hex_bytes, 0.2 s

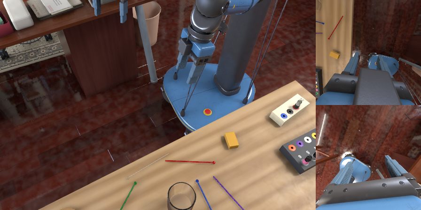R -171 585 838, -8 98 -16, -92 -1 40, 94. L 83 577 547, -19 98 -10, -43 1 90, 54. Camera 1532, 0 80 60, 100 0 0

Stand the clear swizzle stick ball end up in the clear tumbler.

7FF800800800800800000A2569F8728158F07C1879
